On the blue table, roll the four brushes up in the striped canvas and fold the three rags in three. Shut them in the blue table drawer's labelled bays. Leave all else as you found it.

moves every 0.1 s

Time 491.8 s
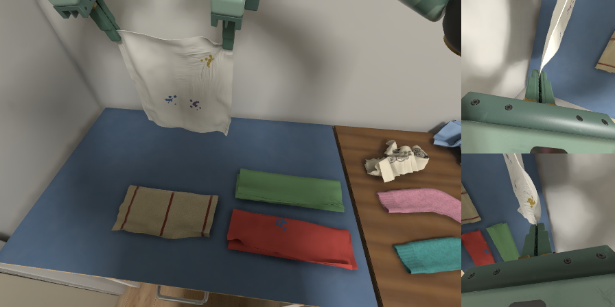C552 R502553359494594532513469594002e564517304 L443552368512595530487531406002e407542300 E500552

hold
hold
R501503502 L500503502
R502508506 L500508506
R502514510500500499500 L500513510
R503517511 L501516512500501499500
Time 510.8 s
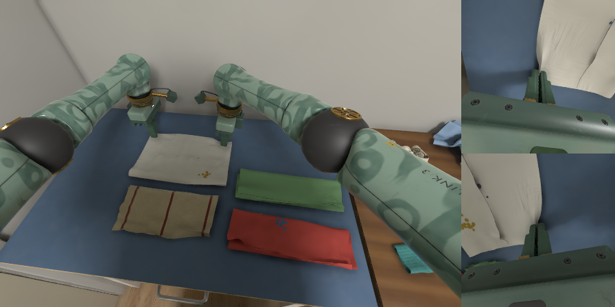C552 R498631360489599496514505599002e539559302 L440630370499600495486494401003e427564303 E500552

L500502500501500500506
hold
L500503500
hold
L500502500
R501503500
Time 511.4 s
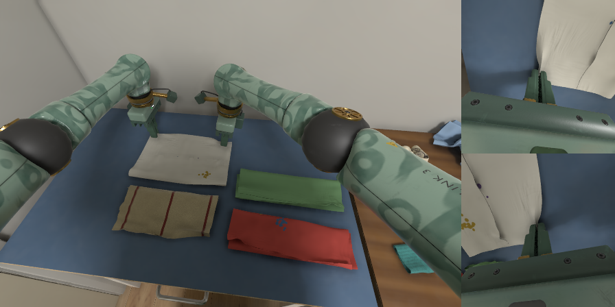C552 R498631360488599496514505599002e540560302 L440630370499600495486495401003e426565302 E500552

hold
R501502500
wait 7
Le505506499
Le507510498
Le507511498
L500503500
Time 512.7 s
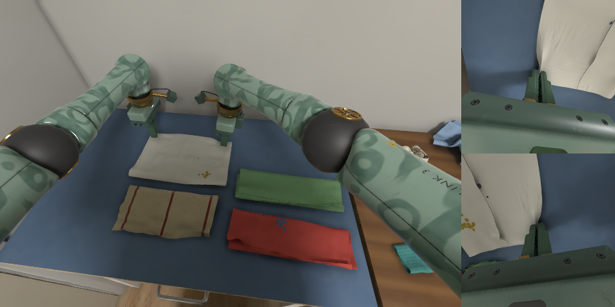C552 R498631360488599496514505599002e540560302 L440630370499600495486495401003e428567302 E500552

Le508508499
Le510509498
L500503499
hold
Le504503500
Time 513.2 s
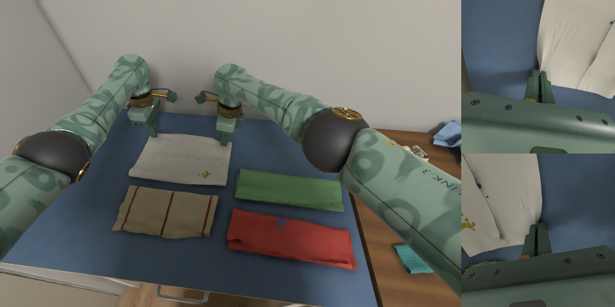C552 R498631360488599496514505599002e540560302 L440630370499600496486495401003e431570301 E500552

hold
hold
hold
R500499500501500499500 L500499498500500498500
R500494499503500499500 L500495497502500496500
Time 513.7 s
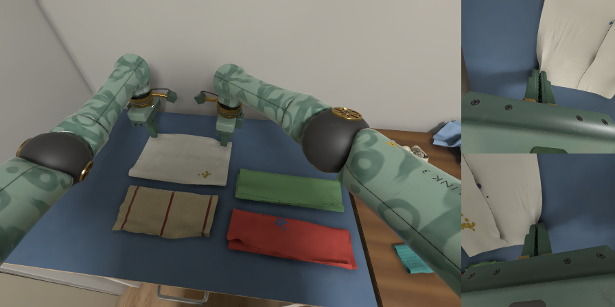C552 R498631360489599497514505599003e540560302 L441630370500600495486495401003e431571301 E500552

R500488497505500499500 L499489495504500496500
R501484494506500499500 L499483493505500496500
R500483492506500499500 L498481492506500497500
R500485492507500499500 L498483491507500498500
R500487490508500499500 L498485489508500499500
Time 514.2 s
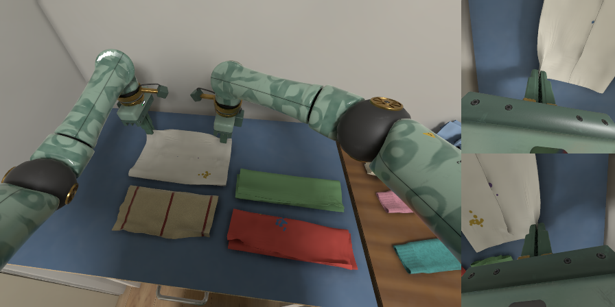C552 R498623358491599509514493599003e555557305 L440622366506600506486507401003e422580293 E500552

R499489488508500499500 L498486487508500499500
R499490487507500499500 L498488486508500499500
R499491487507500499500 L498490485508501499500
R499493486507500499500 L498492483507501499500
R498495485507500499500 L498493482506500499500
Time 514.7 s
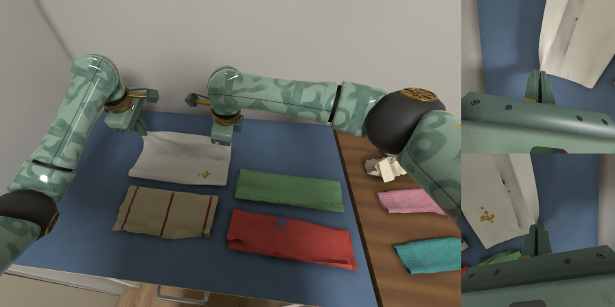C552 R497618351492597523514478597003e564554306 L439616359508597521486522404003e413589283 E500552

R498497485507500498500 L497495482506500499500
R498498485507500498500 L497498483507500499500
R499500485507500499500 L497500482508500499500
R499502485508500499500 L497501482508500499500
R498504485508500499500 L498503483508500499500
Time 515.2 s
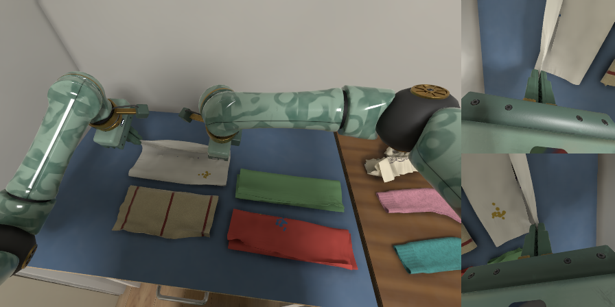C552 R496617344494594535514466593003e567554306 L438615350510594533486534407003e405595271 E500552

R498504486509500498500 L498505484508500498500
R498505487510500498500 L498508484509500498500
R498507488510500498500 L498509485510500499500e496516466
R499509488510500499500 L498510486511500499500
R500510489511500498500 L499511486511500499500
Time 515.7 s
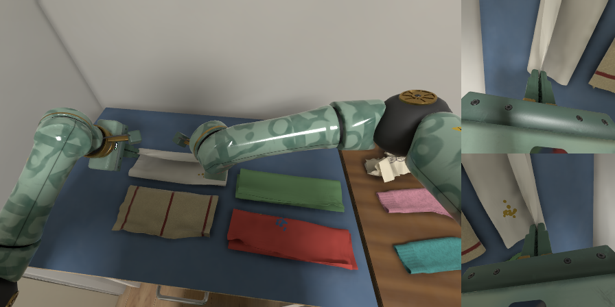C552 R495621336497585552512448585002e566556305 L436619341513586550488551415003e402603254 E500552

R499509490512500498500 L499511487512500498500
R499509491513500498500 L498511489513500498500
R499508492512500498500 L498509492512500499500
R499505495509500499500 L499506494509500499500
R500503497505500499500 L500503497
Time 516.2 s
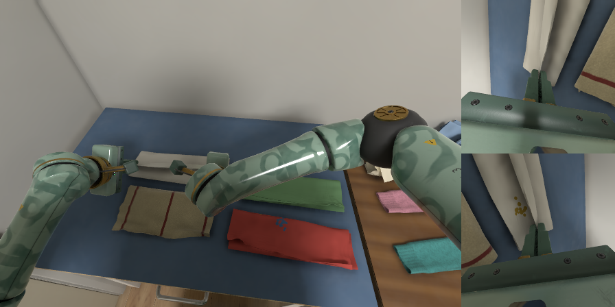C552 R494625332500573569511432572002e561561304 L435624336515573567490568428003e401606236 E500552

L500501499502500500500
R500500500
hold
hold
hold
R500498498501500500500 L501499499
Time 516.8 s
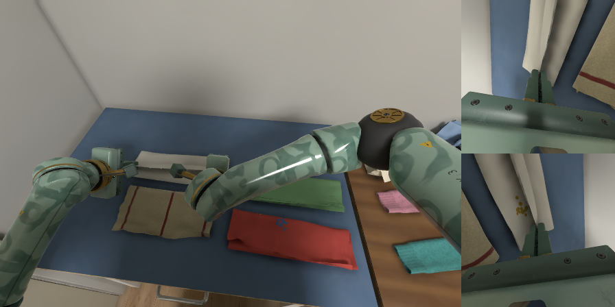C552 R494626332500572570510431571002e561562304 L435624336515572568490569429003e401606234 E500552

R499497497502500501500 L501498499501500500500
R498497496502499500500 L501497499
R498498496502499500500 L500497499501500500500
R499499498502500500500
R500499499e498497501
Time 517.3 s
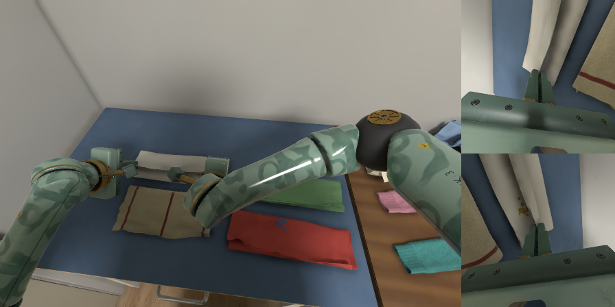C552 R493625330500569572510428569002e560562304 L436623336515571569490570430003e401606234 E500552

hold
hold
R500500500500500500518 L501499499501500500517
hold
L500500500
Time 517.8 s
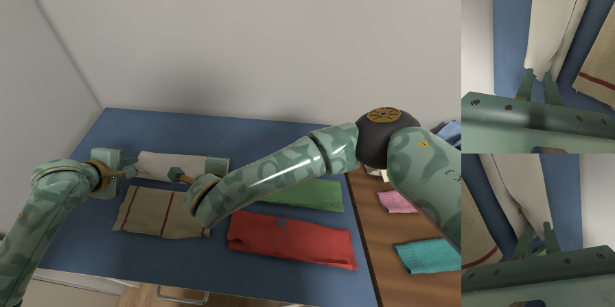C552 R493625331500569572510428569020e560562304 L436623336515571569490571430020e401606233 E500552

L500500500
hold
hold
R500499496497500500500 L500499497498500500500
R500499493495500501500 L499498493495500500500
R499499490492500501500 L498497491493500501500
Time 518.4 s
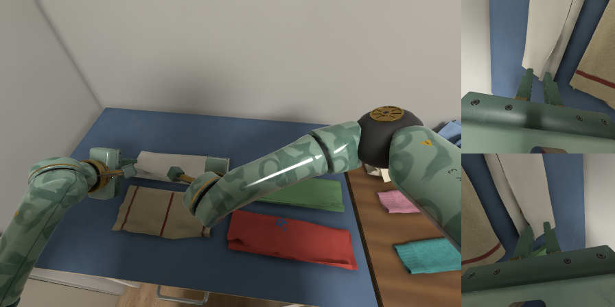C552 R493625329499573569510432572020e560561304 L435623334515574566490567427020e400606234 E500552

R499498487489500501500 L498497489491500501500e497497509
R499497486487500502500 L499497489488500501500e497496515
R499497487486500502500 L499496490486500502500e495494522
R499497489485500502500 L499495492485500502500e493491526
R499495490485500502500 L499494493485500502500e493489527
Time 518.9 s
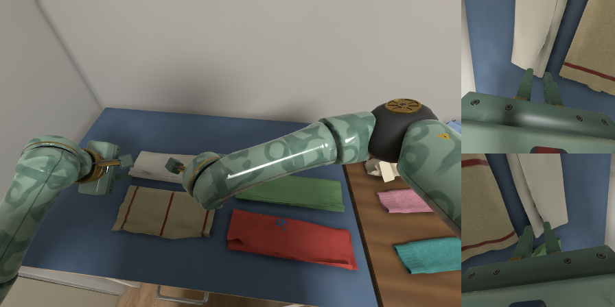C552 R492623322496587549512452587020e563559305 L435621329513587547488548413020e398603243 E500552

R499492493488501501500 L499492495488501502500e494489524
R499490495491500501500 L499490497491501501500e494490520
R499489495493500501500 L500490498492500501500e494490519
R500488496493500501500 L500489498493500501500e494488519
R500488497493500501500 L500489498493500501500e493487518
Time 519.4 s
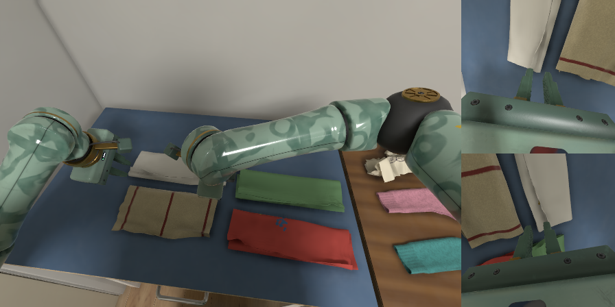C552 R492617320494594534513467593020e566555306 L434616327511594532486533407020e394597254 E500552

R500488497493500501500 L500489498493500501500e493486517
R500491498494500501500 L499491499494500501500
R500493499496500501500 L499493499496500500500
R500496499 L500496499498500500500
hold
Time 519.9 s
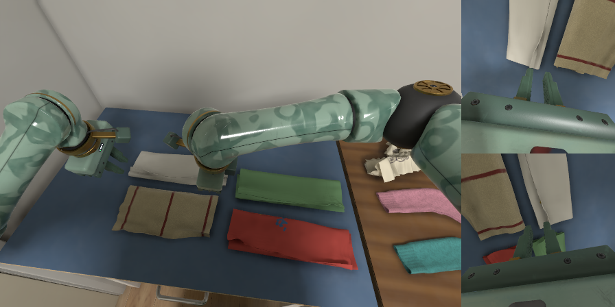C552 R492614319493596527514474596020e567552306 L434613327509596525486526404020e391592260 E500552

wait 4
L501500500
hold
hold
hold
B497499499
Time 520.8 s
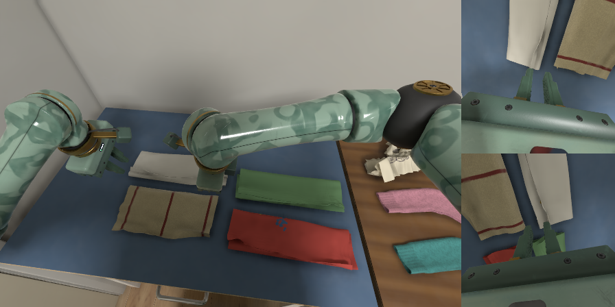C552 R492614319493596527514474596020e567552306 L434613327509596525486526404020e392592260 E500552

B488498497
L501499498 B476496494
B463494491
B453491489
B445490487
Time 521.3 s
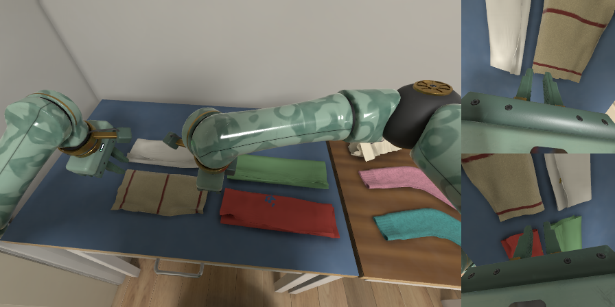C552 R492614319493596527514474596020e566552309 L435613327509597524486526404020e391592262 E500552

B439489486
B437489485
B437490485
B441490486
B447491487
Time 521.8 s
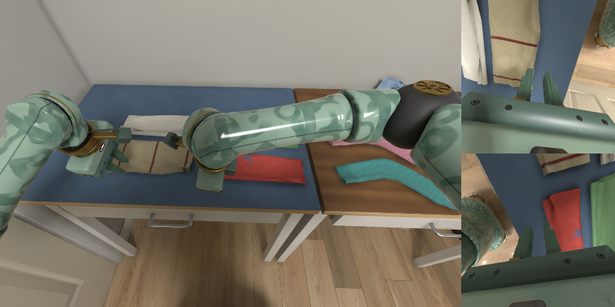C552 R492614319493596527514474596020e566552310 L435613327509596525486526404020e391592263 E500552

B455492489
B466494492
B478496495
hold
hold
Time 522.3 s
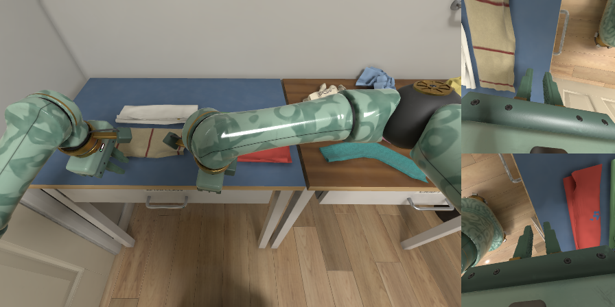C552 R492614319493596527514474596020e567552307 L434613327509596525486526404020e392592261 E500552

hold
hold
hold
hold
hold
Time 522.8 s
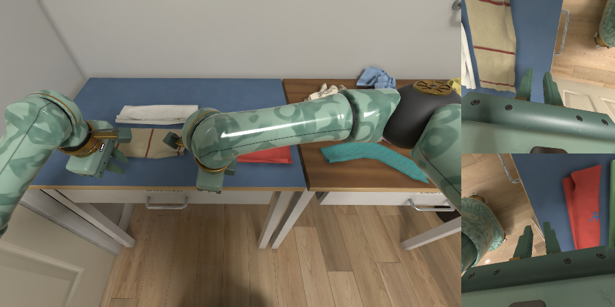C552 R492614319493596527514474596020e567552306 L435613327509596525486526404020e392592260 E500552

L501506494503499500520
L503512486507497501500
L505520478511495501500
L506525473514494501500
L507528471515493501500
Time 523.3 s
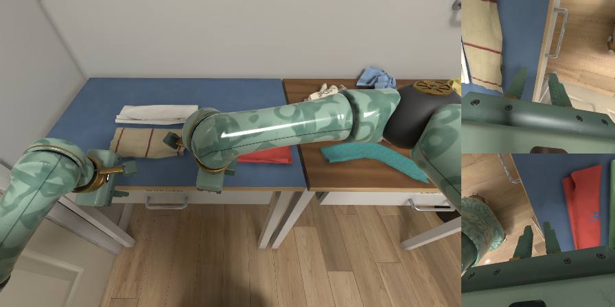C552 R492614319493596527514474596020e567552306 L437622317506591542493542410040e395601243 E500552

L507528472516493501500
L509530478516494502500
L512531484516495502500
L516533492516497501500
L519535497516499500500
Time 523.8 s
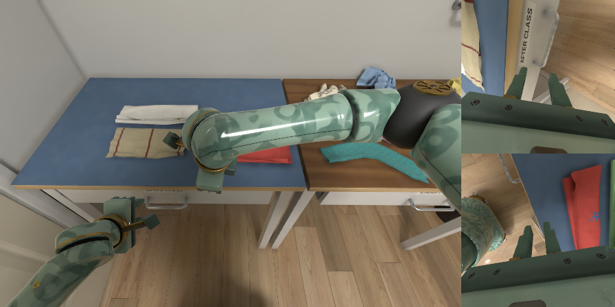C552 R492614319493596527514474596020e567552306 L443639308500575566500566425040e401605214 E500552

L520536500516500500500
L520535501516500500500
L518529501513500500500
L513521501509500500500
L507511501505500500500
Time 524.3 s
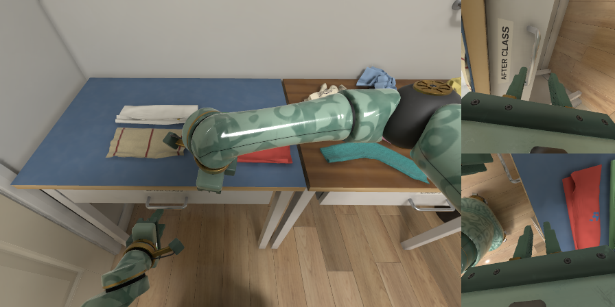C552 R492614319493596527514474596020e567552306 L452653309500559581499581441040e411607206 E500552

L502504500
hold
hold
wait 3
L499499500
hold
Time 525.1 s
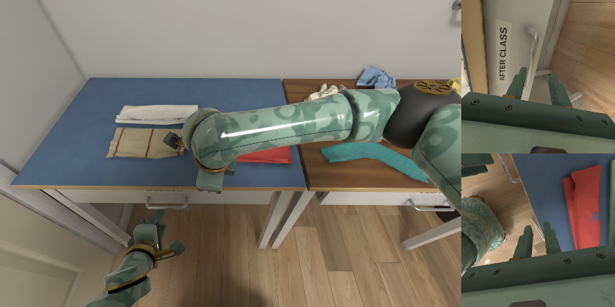C552 R492614319493596527514474596020e567552306 L452654309500558582499582442040e412608205 E500552

hold
hold
L500500505504500500488
L500501511507500500500
L499502516510500500500
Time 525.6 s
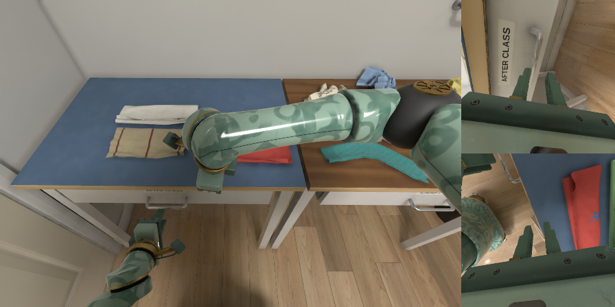C552 R492614319493596527514474596020e567552306 L452655312500552586499586448028e413608206 E500552

L499503520512500499500
L500505521509501500500
L500507519504501500500
L500507516501500500500
L500505511
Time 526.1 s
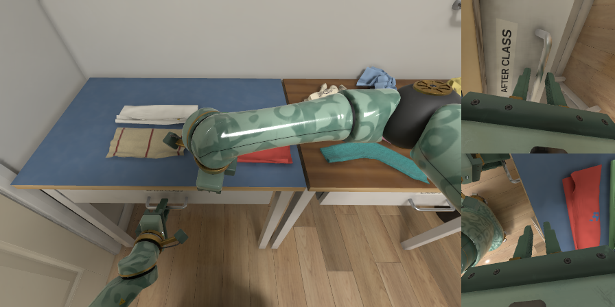C552 R492614319493596527514474596020e567552306 L452658322501542591499591458028e418612211 E500552

L500502505
L500500501
hold
hold
L500499500501500500472
hold
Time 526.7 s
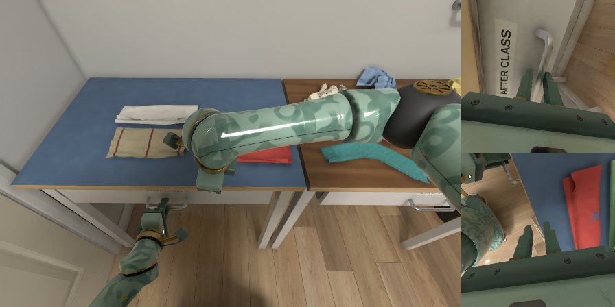C552 R492614319493596527514474596020e567552306 L452658323501542591499591458020e419612212 E500552

L500500499
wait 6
L500500497
L500500496
L500500493
L500500490
L500500487
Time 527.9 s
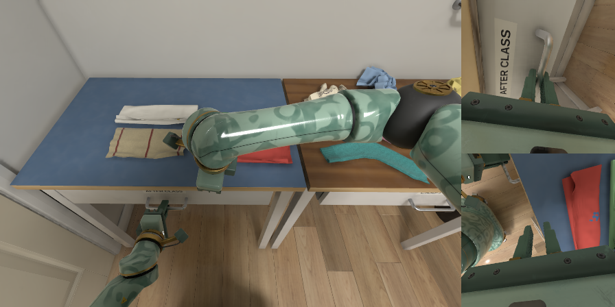C552 R492614319493596527514474596020e567552306 L452658322501542591500591458010e419612211 E500552

L500500485
L500500484
L500500482
L500500480
L500500478
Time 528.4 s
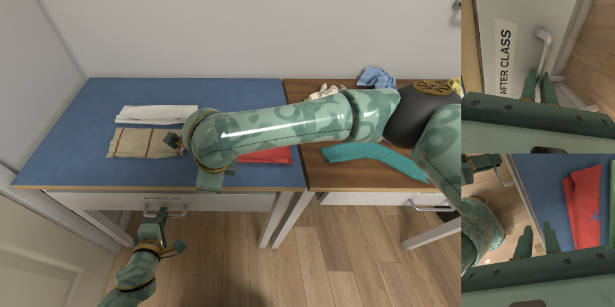C552 R492614319493596527514474596020e567552306 L452658315501541591500591459010e419610205 E500552

L501500477
L501500476
L501500476
L501500476
L501500477
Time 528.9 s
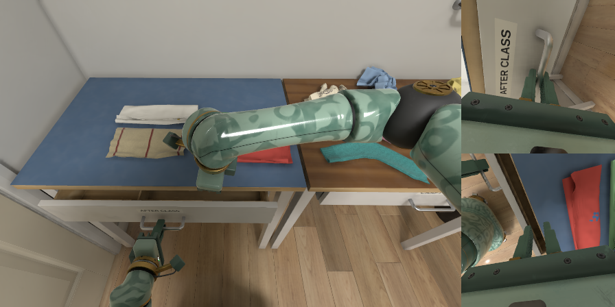C552 R492614319493596527514474596020e567552306 L452658306502541591500591459010e420607196 E500552

L501500476
L501500476
L501500476
L501499476
L501499477
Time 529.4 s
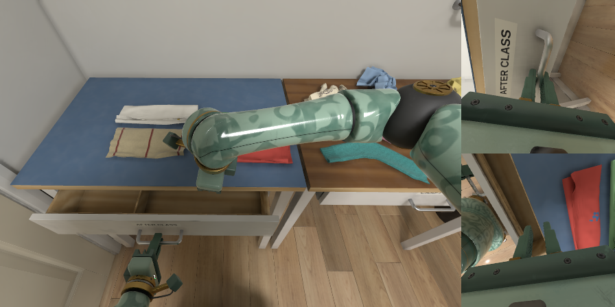C552 R492614319493596527514474596020e567552306 L452658296501541591500591459010e421602188 E500552

L501499479
L501499481
L501499482
L501499485
L501499487
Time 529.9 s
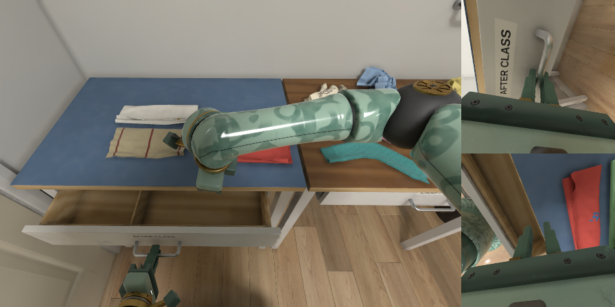C552 R492614319493596527514474596020e567552306 L452658289501542591500591458010e420599183 E500552

L501499489
L501499490
L501499492
hold
hold
L501499494
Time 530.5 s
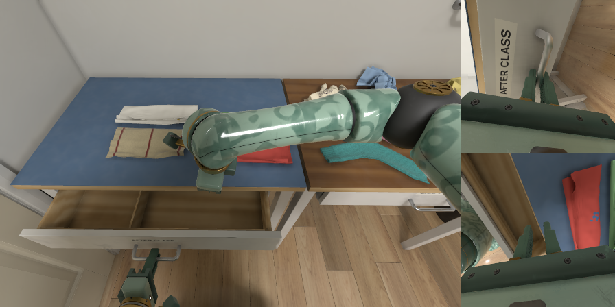C552 R492614319493596527514474596020e567552306 L452658286501542591500591458010e420598182 E500552

L501499492
L501499490
L501499489
L501499489
L501499489
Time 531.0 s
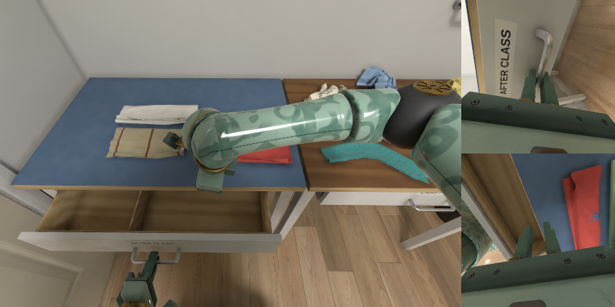C552 R492614319493596527514474596020e567552306 L452658284501542591500591458010e420597181 E500552

L501499489
L502499489
L502499488
L501499488
L501499489
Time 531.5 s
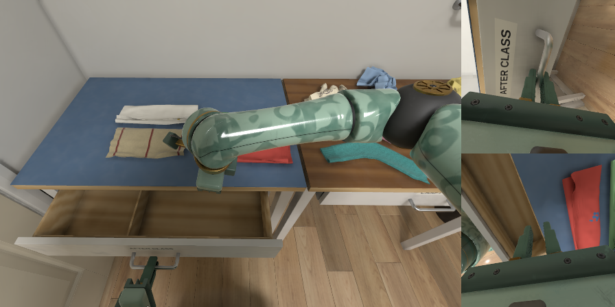C552 R492614319493596527514474596020e567552306 L452658281501542591500591458010e419595179 E500552

L501499489
L501499489
L501499489
L501499489
L501499488
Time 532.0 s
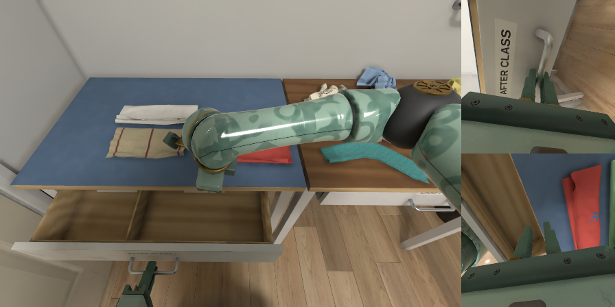C552 R492614319493596527514474596020e567552306 L452658278501542591500591458010e418594178 E500552

L501499488
L502499489
L502499489
L502499489
L501499489
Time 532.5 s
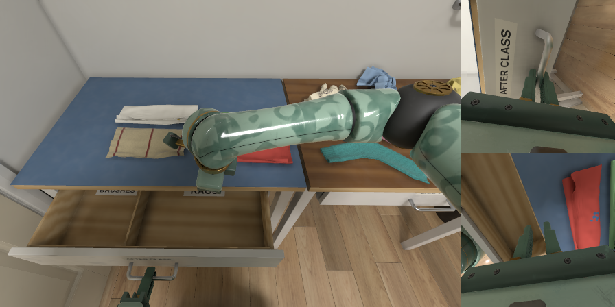C552 R492614319493596527514474596020e567552306 L452658275501542591500591458010e417592177 E500552

L501499489
L501499488
L502499488
L502499489
L502499489
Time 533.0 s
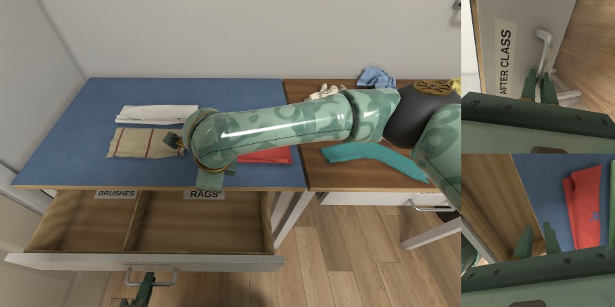C552 R492614319493596527514474596020e567552306 L452658272501542591500591458010e416591176 E500552

L501499489
L501499488
L501499488
L502499488
L502499489
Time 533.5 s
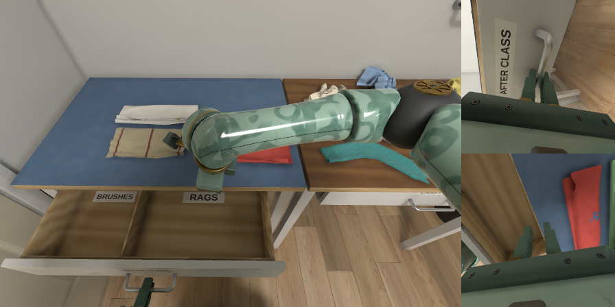C552 R492614319493596527514474596020e567552306 L452658269501542591500591458010e415589175 E500552

L502499489
L501499489
L501499488
L501499488
L502499488
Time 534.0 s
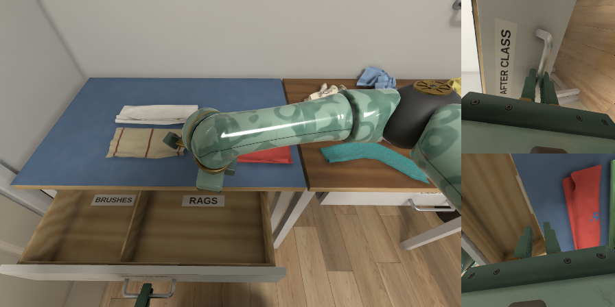C552 R492614319493596527514474596020e567552306 L452658266501542591500591458010e414588174 E500552

L502499489
L501499489
L501499489
L501499488
L501499488
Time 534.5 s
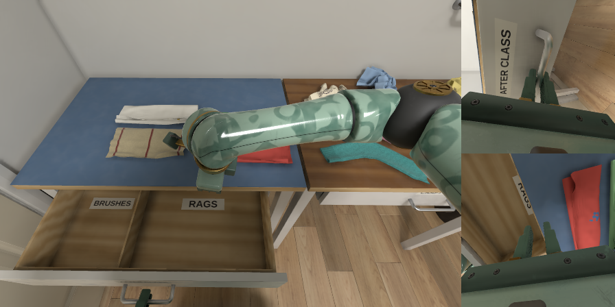C552 R492614319493596527514474596020e567552306 L451658262501542591500591458010e414586173 E500552

L502499489
L502499489
L501499488
L501499488
L501499488
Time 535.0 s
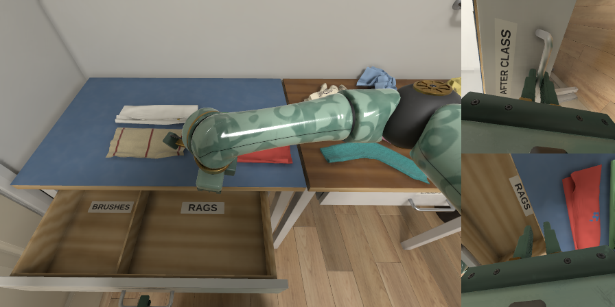C552 R492614319493596527514474596020e567552306 L451658259501542591500591458010e413585173 E500552

L501499489
L501499489
L501499489
L501499488
L501499488
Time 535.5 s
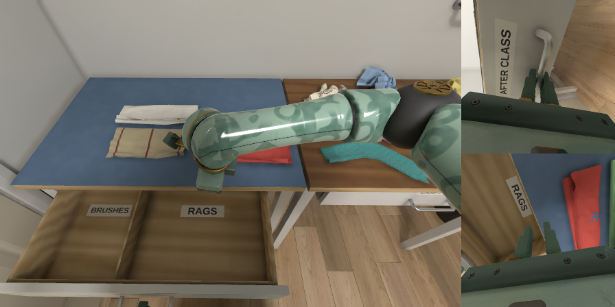C552 R492614319493596527514474596020e567552306 L451658256501542591500591458010e412584172 E500552

L501499488
L501499488
L501499489
L501499489
L501499488
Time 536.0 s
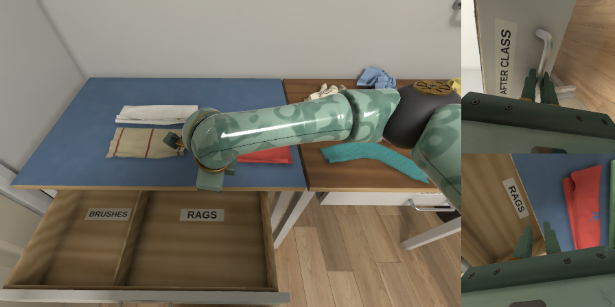C552 R492614319493596527514474596020e567552306 L451658253501542591500591458010e412583171 E500552

L501499488
hold
hold
hold
hold
B497500500
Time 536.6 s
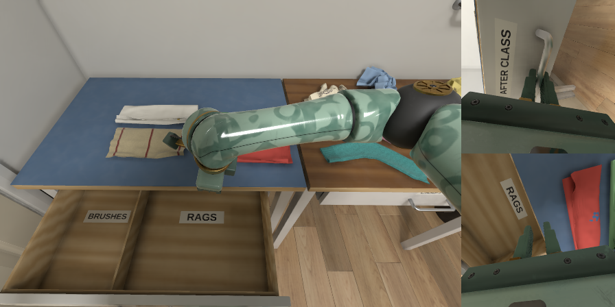C552 R492614319493596527514474596020e567552306 L451658252501542591500591458010e412582171 E500552

B494500500
B491500500
B489500500
B487500500
B486500500
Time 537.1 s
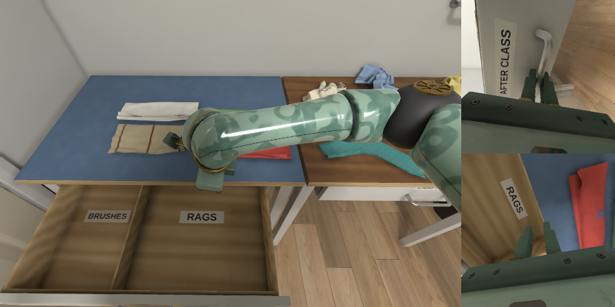C552 R492614319493596527514474596020e567552305 L451658252501542591500591458010e412582170 E500552

B486500500
B486500500
B486500500
B488500500
B490500500
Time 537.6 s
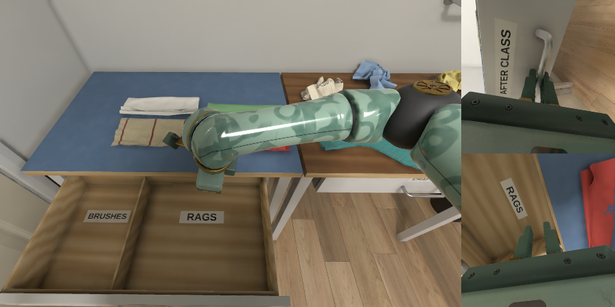C552 R492614319493596527514474596020e567552306 L451658252501542591500591458010e412582171 E500552

B492500500
B495500500
hold
hold
L500500500500500500500
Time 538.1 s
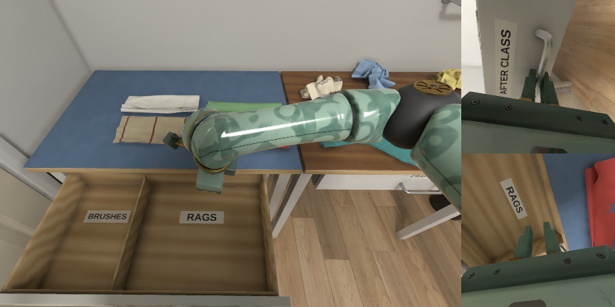C552 R492614319493596527514474596020e567552306 L451658252501542591500591458010e412582171 E500552

hold
hold
hold
hold
hold
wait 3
